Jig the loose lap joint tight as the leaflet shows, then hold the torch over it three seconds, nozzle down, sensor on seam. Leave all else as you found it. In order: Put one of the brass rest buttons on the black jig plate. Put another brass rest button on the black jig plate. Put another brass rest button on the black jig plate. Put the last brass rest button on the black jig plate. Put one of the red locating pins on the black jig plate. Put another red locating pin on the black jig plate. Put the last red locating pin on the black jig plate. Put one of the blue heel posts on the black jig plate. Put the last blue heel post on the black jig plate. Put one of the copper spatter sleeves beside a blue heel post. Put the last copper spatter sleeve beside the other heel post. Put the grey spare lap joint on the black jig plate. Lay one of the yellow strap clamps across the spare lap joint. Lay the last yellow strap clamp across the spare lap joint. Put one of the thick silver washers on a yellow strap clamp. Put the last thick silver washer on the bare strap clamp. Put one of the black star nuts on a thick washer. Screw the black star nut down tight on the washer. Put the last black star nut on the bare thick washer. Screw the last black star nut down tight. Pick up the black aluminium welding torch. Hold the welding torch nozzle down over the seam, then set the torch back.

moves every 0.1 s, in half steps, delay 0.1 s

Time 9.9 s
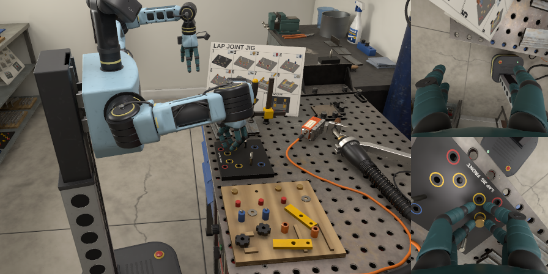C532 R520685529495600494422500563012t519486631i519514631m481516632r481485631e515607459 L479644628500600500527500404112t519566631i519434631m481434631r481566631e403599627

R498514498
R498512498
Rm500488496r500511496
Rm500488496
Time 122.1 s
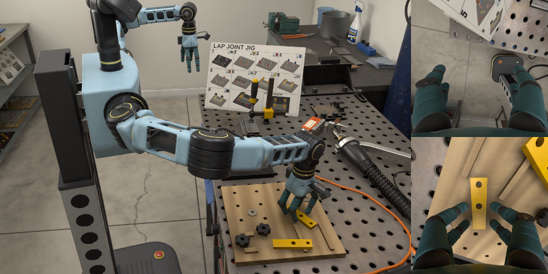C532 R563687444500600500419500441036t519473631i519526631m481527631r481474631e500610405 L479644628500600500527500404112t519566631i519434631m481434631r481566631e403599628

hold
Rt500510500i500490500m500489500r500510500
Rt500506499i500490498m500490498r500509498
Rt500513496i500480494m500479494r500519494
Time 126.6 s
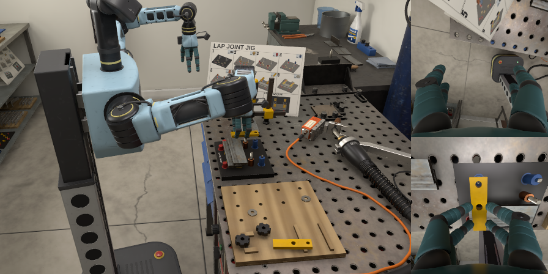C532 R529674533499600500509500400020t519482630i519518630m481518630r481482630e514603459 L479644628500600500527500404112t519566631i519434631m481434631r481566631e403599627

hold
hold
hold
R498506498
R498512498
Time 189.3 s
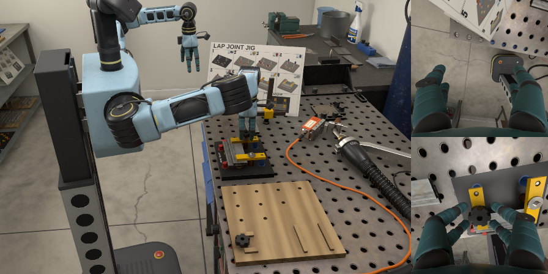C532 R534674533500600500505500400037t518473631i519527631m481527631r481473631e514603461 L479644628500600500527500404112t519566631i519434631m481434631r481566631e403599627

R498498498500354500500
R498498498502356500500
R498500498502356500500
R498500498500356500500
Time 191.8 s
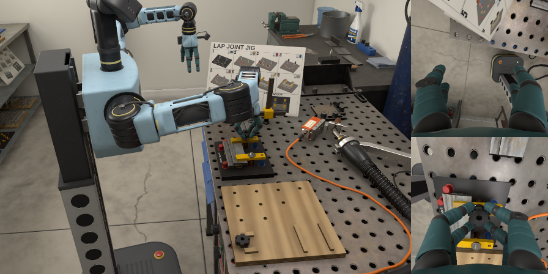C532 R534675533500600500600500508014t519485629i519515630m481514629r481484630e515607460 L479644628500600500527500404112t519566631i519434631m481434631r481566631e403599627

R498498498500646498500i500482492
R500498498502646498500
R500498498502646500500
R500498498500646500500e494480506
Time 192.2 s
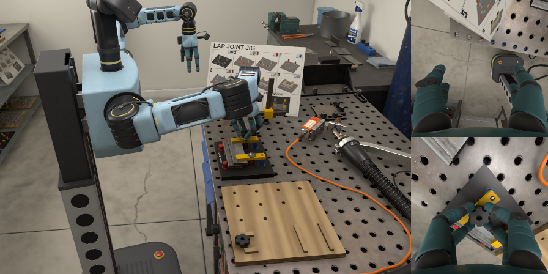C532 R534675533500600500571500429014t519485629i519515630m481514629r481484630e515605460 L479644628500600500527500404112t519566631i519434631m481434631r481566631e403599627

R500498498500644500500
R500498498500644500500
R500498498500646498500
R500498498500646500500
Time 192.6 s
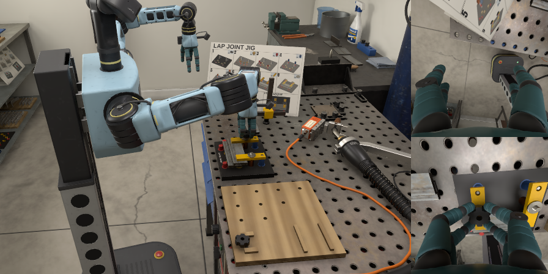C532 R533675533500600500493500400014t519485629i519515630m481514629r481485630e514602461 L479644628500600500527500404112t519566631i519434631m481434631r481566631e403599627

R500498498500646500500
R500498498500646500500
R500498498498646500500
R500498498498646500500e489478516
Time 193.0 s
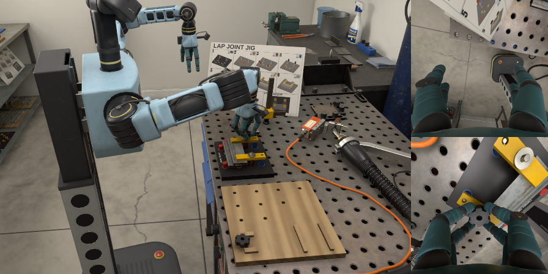C532 R533675533500600500420500441014t519485629i519515630m481514629r481485630e513599461 L479644628500600500527500404112t519566631i519434631m481434631r481566631e403599627

R500498496500646500500
R500498496500646500500
R500498496500644500500
R500498496500644500500
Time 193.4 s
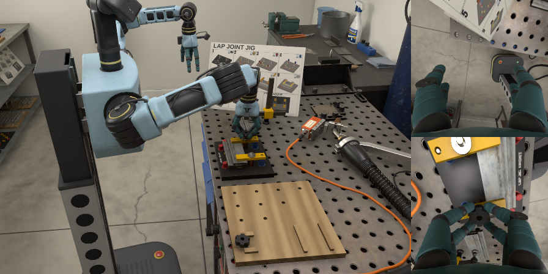C532 R533675533500600500403500522014t519485629i519515630m481514629r481485629e511595463 L479644628500600500527500404112t519566631i519434631m481434631r481566631e403599627

R500498496500646500500
R500498496500646500500e483474521
R500498496498624500500t500505499i500490497m500492497r500509497
R500496496500588500500t500501500i500501500m500501500r500500501
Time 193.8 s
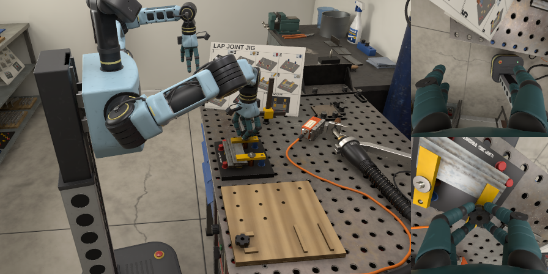C532 R534675533500600501453499588014t519485629i519515630m481514629r481485629e509591465 L479644628500600500527500404112t519566631i519434631m481434631r481566631e403599627

R500498496500550500500t500498500i500502500m500502500r500498500
Rt500496500i500504500m500504500r500496500
Rt500491500i500508500m500508500r500492500
Rt499489501i500510500m500510501r500491501
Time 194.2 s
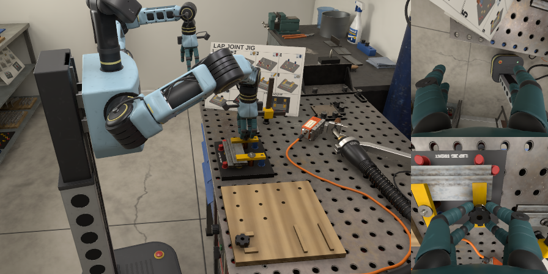C532 R534675533500600500491500600020t519482630i519518631m481518630r481482630e507589467 L479644628500600500527500404112t519566631i519434631m481434631r481566631e403599627

R498498498t499493501m500507501
Rt500498501i500504500m500504501
Ri500501500
hold
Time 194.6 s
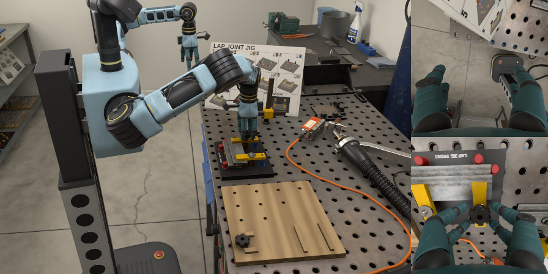C532 R534675533500600500492500600038t519473631i519528631m481526631r481474631e507589467 L479644628500600500527500404112t519566631i519434631m481434631r481566631e403599627

R498500498500474500500r500499500
R498500498500428500500
R498500498500388500500
R498498498500366500500t500499500
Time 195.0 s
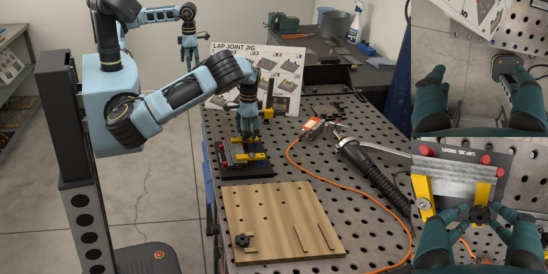C532 R534675533500600500469500595038t519473631i519528631m481527631r481473631e508590467 L479644628500600500527500404112t519566631i519434631m481434631r481566631e403599627

R498498498500358500500
R498498498500354500500
R498500496500354500500
R498500496500354500500
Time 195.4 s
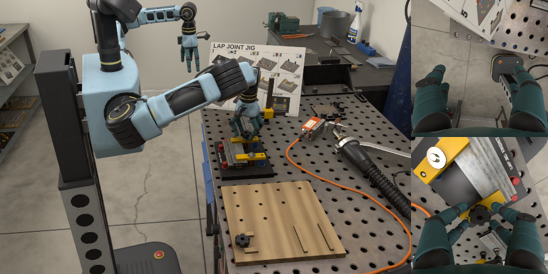C532 R534675533500600500408500540039t519473631i519528631m481527631r481473631e511594464 L479644628500600500527500404112t519566631i519434631m481434631r481566631e403599627

R498500498502356500500
R498500498500356500500e508520496
R498498498500354500500
R500498498500354500500
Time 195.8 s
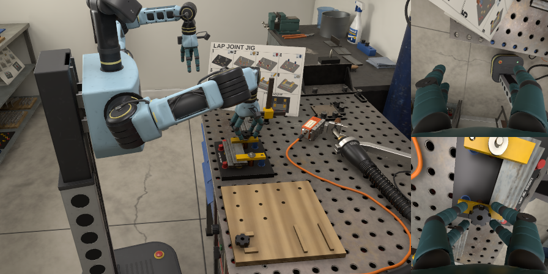C532 R534675533500600500410500457039t519472631i519528631m481527631r481473631e512598462 L479644628500600500527500404112t519566631i519434631m481434631r481566631e403599627

R498498498502354500500
R498500498502354500500
R498500496502354500500
R498500496500356500500e504514500
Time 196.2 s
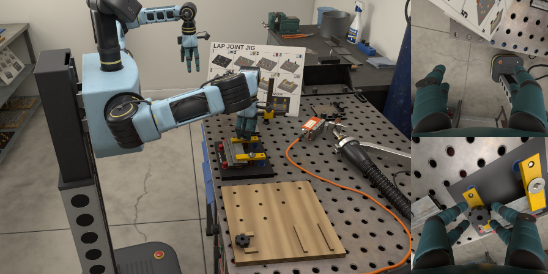C532 R534675533500600500475500403039t519472631i519528631m481527631r481473631e514602461 L479644628500600500527500404112t519566631i519434631m481434631r481566631e403599627

R500498498500356500500
R498500498500356500500
R498500498502354500500
R498498496502354500500
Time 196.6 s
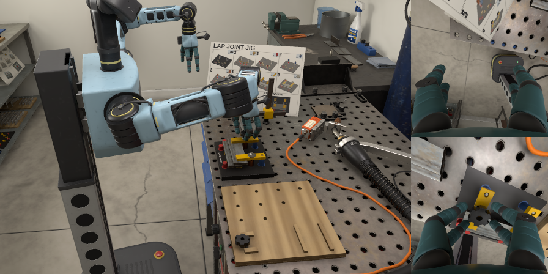C532 R534675533500600500556500417039t519472631i519528631m481527631r481473631e514604460 L479644628500600500527500404112t519566631i519434631m481434631r481566631e403599627

R500498496502354500500
R498500498500354500500e502512502
R498500498500354500500
R498500498500354500500
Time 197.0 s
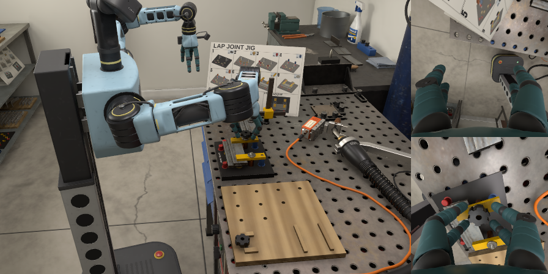C532 R534675533500600500599500489039t519472631i519528631m481527631r481473631e515607459 L479644628500600500527500404112t519566631i519434631m481434631r481566631e403599627

R498498498500356500500
R500498498500356500500
R498498498500376500500t500512500i500489500m500488500r500512500
R498500498500412500500
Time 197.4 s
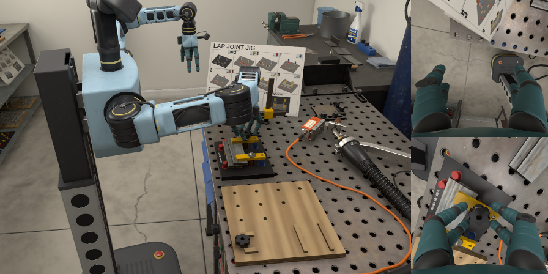C532 R534675533500600500573500568038t519473631i519527631m481526631r481473631e515609459 L479644628500600500527500404112t519566631i519434631m481434631r481566631e403599627

R498500498500450500500t500511500i500489500m500489500r500511500
Rt500503500i500496500m500495500r500505500
Ri500499500m500499499r500502499
Rt500507497i500491497m500490496r500510496
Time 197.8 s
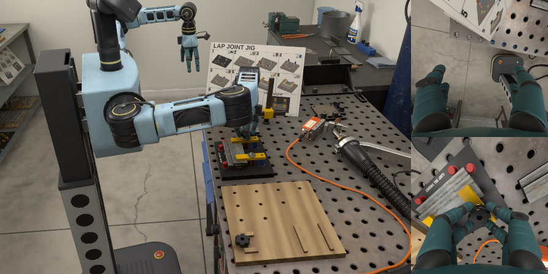C532 R534675533500600500550500587019t519483632i519518631m481517632r481482632e516610459 L479644628500600500527500404112t519566631i519434631m481434631r481566631e403599627

Rt500512495i500483493m500482492r500519492
Rt499515493i500478490m500477489r500524489
R500498498502508500500t499514494m500479490
R500498498502548500500e498490502
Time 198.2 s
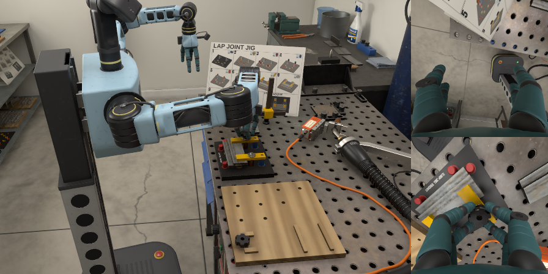C532 R534675533500600500550500587014t519486630i519516630m481514630r481484631e516610459 L479644628500600500527500404112t519566631i519434631m481434631r481566631e403599627

R500498498500594500500r500522490
R500498498500626500500
R500498498500640500500
R500498498500644500500
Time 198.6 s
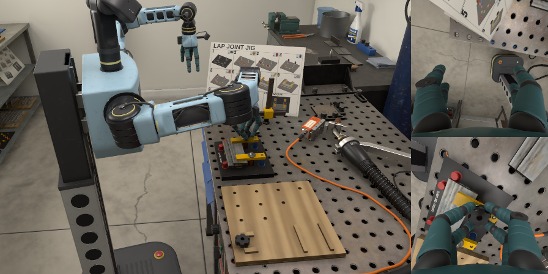C532 R534675533500600500587500549014t519486630i519516630m481514630r481485631e515609459 L479644628500600500527500404112t519566631i519434631m481434631r481566631e403599627

R500498498500646498500
R500498498500646498500
R500498498500646498500e496482504
R500498498500646500500
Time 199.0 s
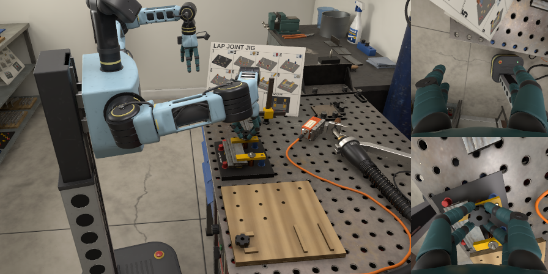C532 R533675533500600500594500466014t519486630i519516630m481514630r481485631e515607460 L479644628500600500527500404112t519566631i519434631m481434631r481566631e403599627

R500498498500646500500
R500498498500646498500
R500498498500646498500
R500498498500646498500e494480508
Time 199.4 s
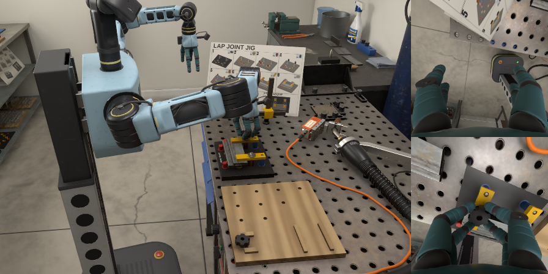C532 R533675533500600500536500407013t519486630i519516630m481514630r481485631e515605460 L479644628500600500527500404112t519566631i519434631m481434631r481566631e403599627

R500498498500646500500
R500498498500646500500
R500498496500646500500
R500498496500646498500
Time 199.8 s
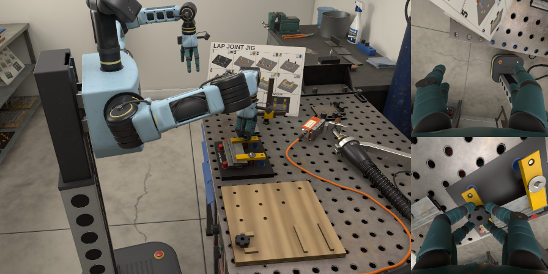C532 R533675533499600500452500412013t519486630i519516630m481514630r481485631e514602461 L479644628500600500527500404112t519566631i519434631m481434631r481566631e403599627

R500498496500646498500
R500498496500646500500e491478514
R500498496500646500500
R500498496500646500500
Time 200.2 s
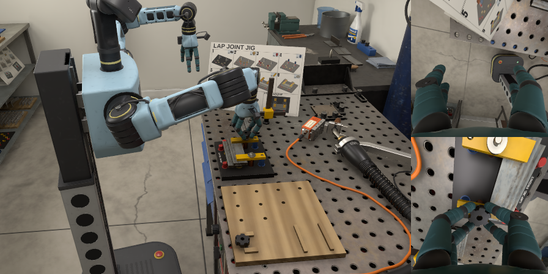C532 R533675533500600501402500479013t519486630i519516630m481514630r481485631e513598462 L479644628500600500527500404112t519566631i519434631m481434631r481566631e403599627

R500498496500646500500
R500498496500646500500
R500498496500646500500
R500498496500646500500
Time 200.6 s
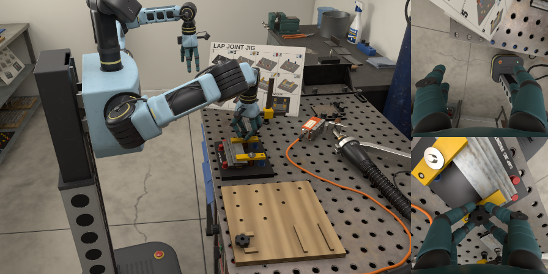C532 R534675533500600500420500561013t519486630i519516630m481514630r481485631e511594464 L479644628500600500527500404112t519566631i519434631m481434631r481566631e403599627

R500498496500640500500t499509497i500484494m500484494r500516493e485476521
R500498498500608500500t500503499i500494498m500495498r500506498
R500496498500568500500t500499500i500501500m500501500r500499500
R500498498500534500500t500497500i500503500m500503500r500497500
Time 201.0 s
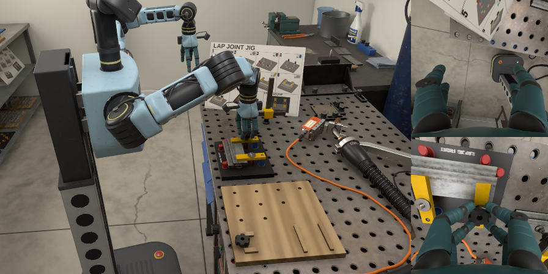C532 R534675533500600500483500598015t519485630i519517631m481515631r481484631e508590466 L479644628500600500527500404112t519566631i519434631m481434631r481566631e403599627

Rt500495500i500505500m500504500r500495500
Rt499489500i500511500m500511500r500489500
Rt499488500i500511500
Rt499493500i500505500m500507500r500494500
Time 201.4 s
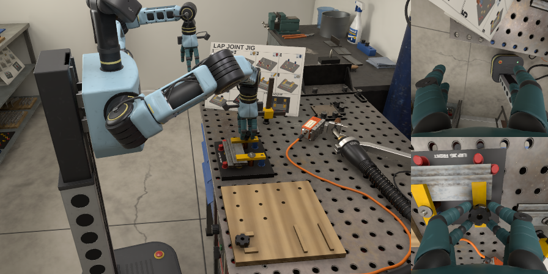C532 R534675533500600500492500600032t519476631i519525631m481523631r481477631e508590467 L479644628500600500527500404112t519566631i519434631m481434631r481566631e403599627

Rt500499500
hold
hold
R496498498
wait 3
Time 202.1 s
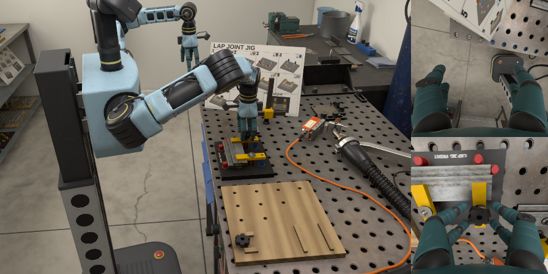C532 R534675533500600500492500600038t519473631i519528631m481527631r481473631e508590467 L479644628500600500527500404112t519566631i519434631m481434631r481566631e403599627

R498500498500452500500
R498500498500402500500
R500500496500368500500
R498500496500356500500
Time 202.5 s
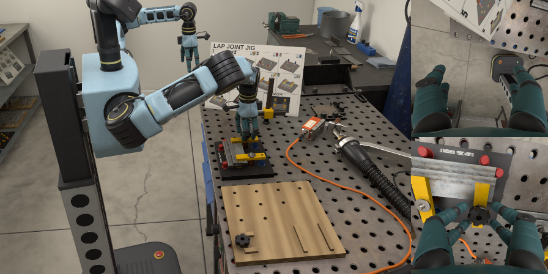C532 R533675533500600500469500595038t519473631i519528631m481527631r481473631e509591466 L479644628500600500527500404112t519566631i519434631m481434631r481566631e403599627

R498498498500354500500
R498498498500352500500
R498498498500352500500
R500500496500352500500
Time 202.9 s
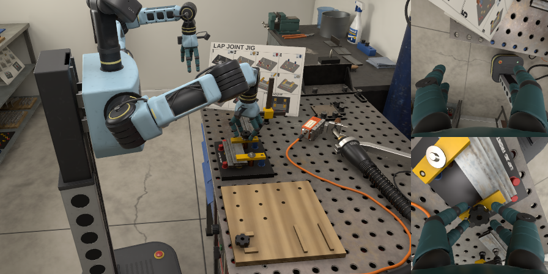C532 R533675533500600500408500539038t519473631i519528631m481527631r481473631e511595464 L479644628500600500527500404112t519566631i519434631m481434631r481566631e403599627

R498500496500354500500e508520494
R498500498500354500500
R498500498500352500500
R498498498500352500500
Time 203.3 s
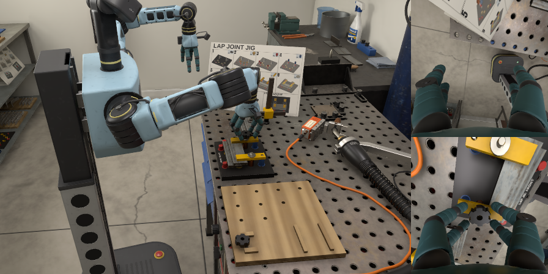C532 R533675533500600500411500455038t519473631i519528631m481527631r481473631e513599462 L479644628500600500527500404112t519566631i519434631m481434631r481566631e403599627

R498498498502352500500
R498498498502354500500
R498500498500354500500e504518498
R498500496500352500500
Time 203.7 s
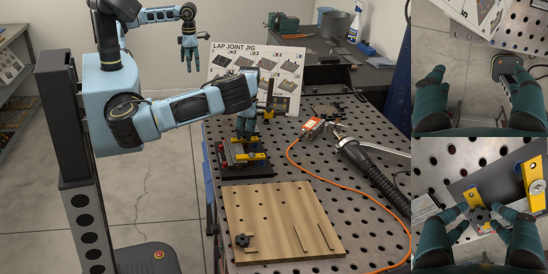C532 R533675533500600500478500402038t519473631i519528631m481527631r481473631e514603461 L479644628500600500527500404112t519566631i519434631m481434631r481566631e403599628

R500500496500352500500
R500498498502352500500
R500498498502352500500e502510498
R498500498502352500500
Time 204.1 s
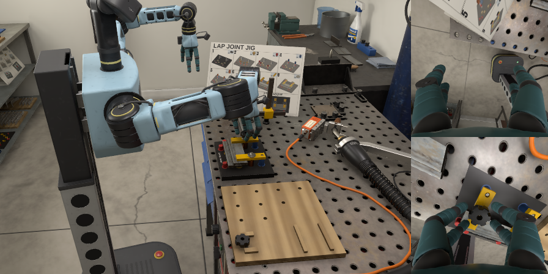C532 R534675533500600500561500420038t519473631i519528631m481527631r481473631e515606460 L479644628500600500527500404112t519566631i519434631m481434631r481566631e403599627

R498500498500354500500
R498500498500354500500
R498498498500352500500
R498500496500358500500t500505500i500494500m500494500r500506500
